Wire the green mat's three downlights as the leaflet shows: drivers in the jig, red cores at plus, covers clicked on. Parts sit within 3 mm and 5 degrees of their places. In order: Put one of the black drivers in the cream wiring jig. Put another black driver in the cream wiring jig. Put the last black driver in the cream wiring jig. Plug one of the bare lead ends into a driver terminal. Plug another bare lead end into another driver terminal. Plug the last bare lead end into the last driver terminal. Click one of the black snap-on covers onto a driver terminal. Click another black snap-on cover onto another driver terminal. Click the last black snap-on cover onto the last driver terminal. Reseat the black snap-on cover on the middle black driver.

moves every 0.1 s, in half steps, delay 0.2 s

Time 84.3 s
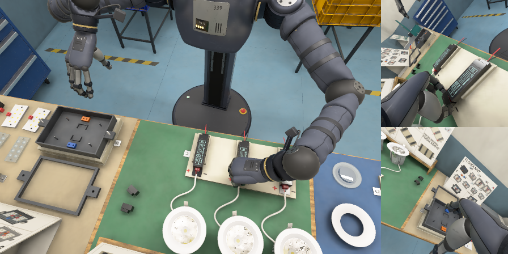C559 R425621367500600500467500406096t515488623i521606624m504606625r487607622l472604602e382609441 L529663303497599488594498465017t516476624i515433625m506455562r490457556l478458551e604629353

Li500495500m500501506r500501502
L500500500t499502500i500496500r500501505l501502505
L500492500m500500506r500501504l501501503
L500472500m500500506r500501507l501501506
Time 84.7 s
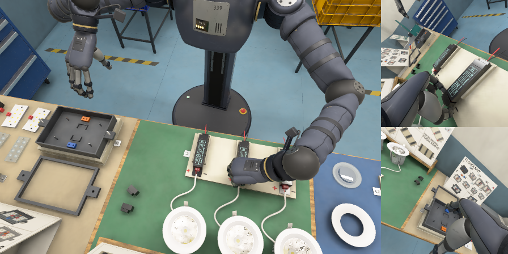C559 R425621367500600500467500406096t515488623i521606624m504606625r487607622l472604602e382609441 L529664303497599488593498465024t516481624i515428625m506456565r490458557l478459552e604629353

L487456500498500501500
L462452499494504502500m500500503r500501504l500501504
L434458496492508502500
L415478494491512505500
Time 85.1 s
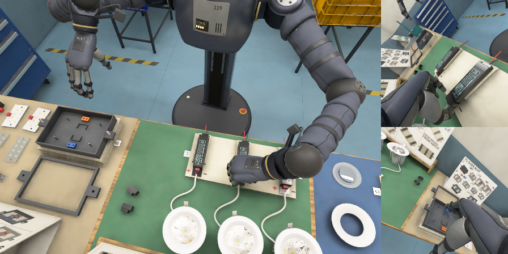C559 R425621367500600500467500406096t515488623i521606624m504606625r487607622l472604602e382609441 L528658303497599488593498465025t515481624i515426625m506457573r490459564l479461558e604627352

L402494493489512505500
L400500494487512506500
L403500495488512508500
L403500495488512508500e431496487
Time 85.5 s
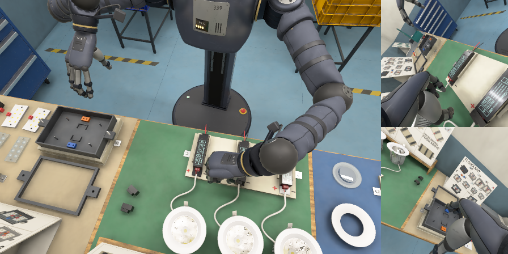C559 R425621367500600500467500406096t515488623i521606624m504606625r487607622l472604602e382609441 L510653301493598481590498457025t515481624i515426625m506456574r490460566l479461560e591626347

L402500493488512508500e430492489
L402500493488512508500
L402500493488512510500
L402500493488512510500
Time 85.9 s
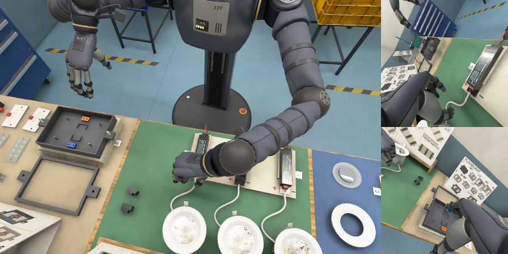C559 R425621367500600500467500406096t515488623i521606624m504606625r487607622l472604602e382609441 L488653300486595474586499449025t515481624i515426625m506456574r490460566l479461560e574626343

L402500493488512510500
L403500495488512510500
L411506495490512507500
L426520495492510507500
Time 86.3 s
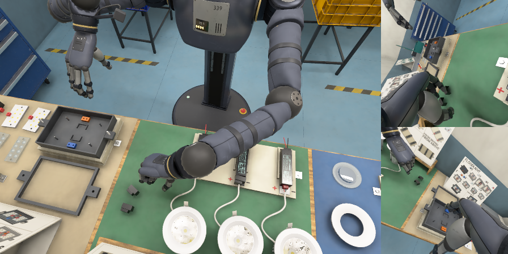C559 R425621367500600500467500406096t515488623i521606624m504606625r487607622l472604602e382609441 L466653298477592468581500441025t515481624i515426625m506456574r490460566l479461560e555624344

L447532497493506506500
L474534497495502504500
L495526497
hold
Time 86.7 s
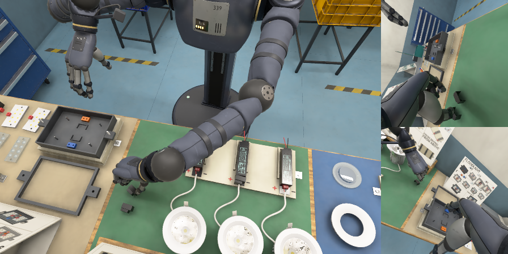C559 R425621367500600500467500406096t515488623i521606624m504606625r487607622l472604602e382609441 L449657297470588464576500435025t515481624i515426625m506456574r490460566l479461560e538621348

L500502500
hold
hold
L501514502500498500500
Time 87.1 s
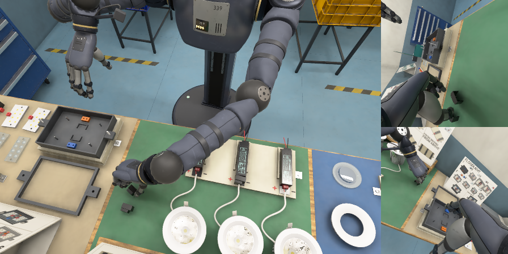C559 R425621367500600500467500406096t515488623i521606624m504606625r487607622l472604602e382609441 L448660297469588463576500435025t515481624i515426625m506456574r490460566l479461560e537623348

L501528502500496500500
L501530502501496502500
L500524500
hold
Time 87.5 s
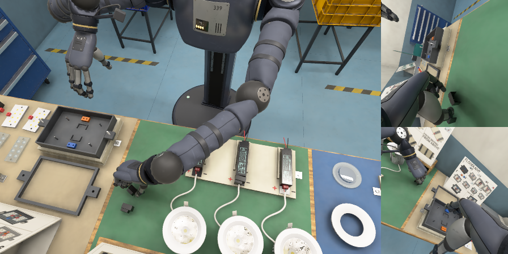C559 R425621367500600500467500406096t515488623i521606624m504606625r487607622l472604602e382609441 L448664297470588463577500437025t515481624i515426625m506456574r490460566l479461560e538626349

L501502502
hold
hold
Lt500496500i500503500
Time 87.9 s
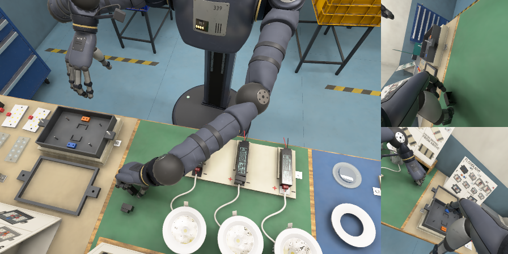C559 R425621367500600500467500406096t515488623i521606624m504606625r487607622l472604602e382609441 L448666297469588463578501437025t515481624i515426625m506456574r490460566l479461560e538627349

Li500504500
Lt500496500
Lt500497500i500504500
Lt500497500
Lt500497500i500504500
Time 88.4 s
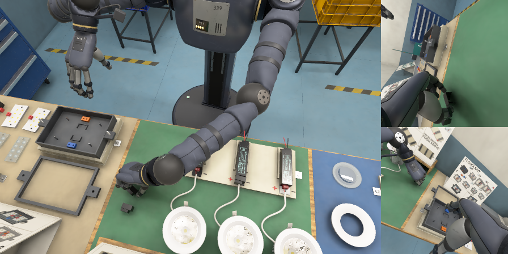C559 R425621367500600500467500406096t515488623i521606624m504606625r487607622l472604602e382609441 L448666297469588463578500437020t515477624i515429625m506456574r490460566l479461560e538627349

Lt500497500i500504500
Lt500496499i500504499
Lt501485496i502514496m500500498r500499498l500499498
Lt502475492i504524492m500500497r500500497l501500497
L500496500t502474491i504525490m500500497l501499497
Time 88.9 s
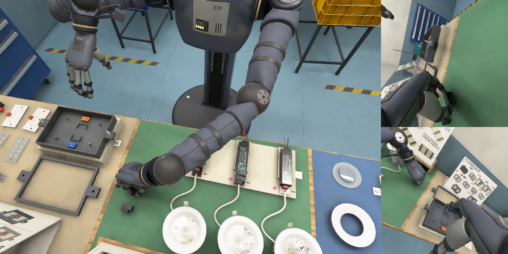C559 R425621367500600500467500406096t515488623i521606624m504606625r487607622l472604602e382609441 L448666297469588463578500437016t515475624i515432625m507456574r490460565l479461559e538627349

L504478501500498500500t503473491i504526490m500500497r500500497l501499497
L513460502500496500500m500500497r500500497e527486486
L540458509499488498500m500500497l500500498
L566464518500482500500m500500497r500500497l500500498
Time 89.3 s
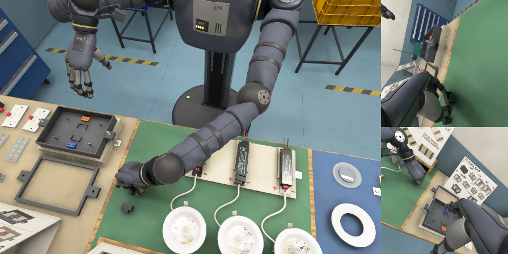C559 R425621367500600500467500406096t515488623i521606624m504606625r487607622l472604602e382609441 L448663297470588462578500438014t515473624i517434625m507456570r491460562l479460556e541625348

L584474523502478499500
L591480525502476499500m500500497r499499497l500499498
L591484527500474500500
L591484527500474500500
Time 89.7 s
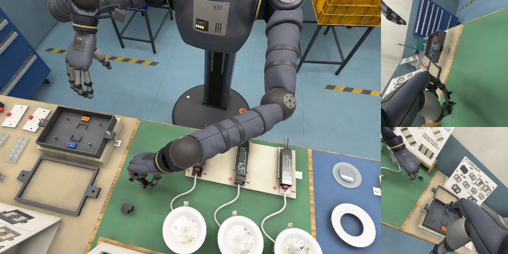C559 R425621367500600500467500406096t515488623i521606624m504606625r487607622l472604602e382609441 L461656301475588459585500448013t515473624i519434625m507456567r491460559l479460553e558628344

L591482527502476499500t505473491m500499498r500499499l500499499
L591484525502476499500
L580498522502478499500e580496518
L564510519502482499500t505473491r500498499
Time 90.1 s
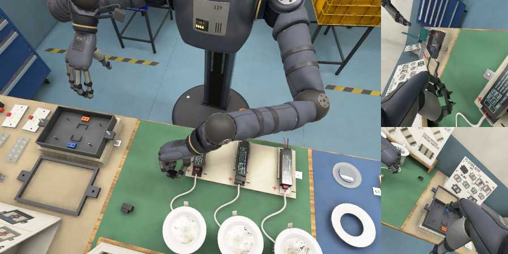C559 R425621367500600500467500406096t515488623i521606624m504606625r487607622l472604602e382609441 L482653307483588455594500465013t515473624i519434625m507456564r490459557l478459552e582631346

L538520510500488500500
L516524504
L504516501501500498500
hold
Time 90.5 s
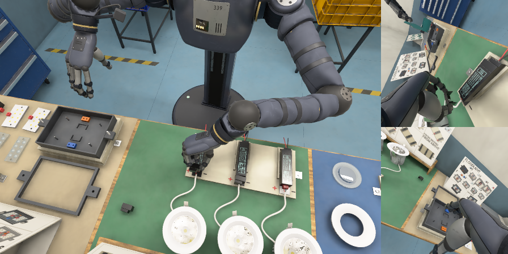C559 R425621367500600500467500406096t515488623i521606624m504606625r487607622l472604602e382609441 L496654310489588453598500479014t516473624i519433625m507455563r490457556l478458551e596631350

hold
L500500500
L500502500
L498510501500498500500
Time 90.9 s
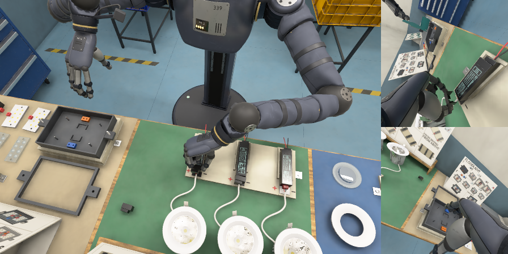C559 R425621367500600500467500406096t515488623i521606624m504606625r487607622l472604602e382609441 L497656310490588453598499479014t516473624i518433625m507455563r490457556l478458551e597632350

L499520502
L499524502500498500500t505473490
L501524502
L501520502
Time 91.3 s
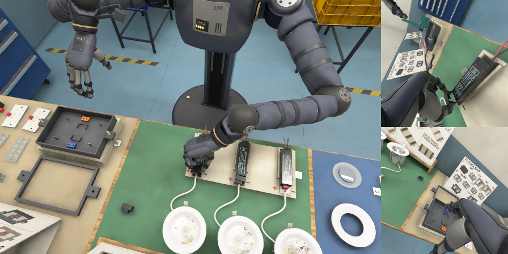C559 R425621367500600500467500406096t515488623i521606624m504606625r487607622l472604602e382609441 L497659311491588453598499480014t517473624i518433625m507455563r490457556l478458551e597633351

L500514500
L500508500
hold
L500504500500500500500
